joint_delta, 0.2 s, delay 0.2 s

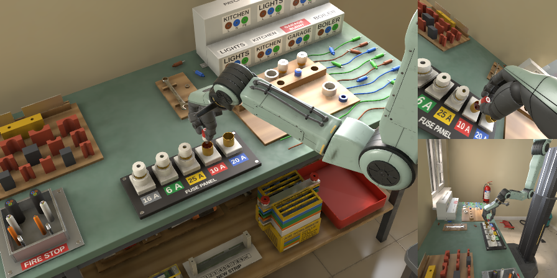R joints -26 -4 103 -17 -67 29, 520 177 109, 0 0 -100, 100 -1 0, 13, tips 20 40 149, 31 72 150, 8 72 150, -14 52 67. Torso joints 832. Base. Camera -283 536 975, 64 -29 -71, -47 -88 -6

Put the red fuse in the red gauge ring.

R501498461494540513487t500509498i499495499m500494498r500500500 B500500500
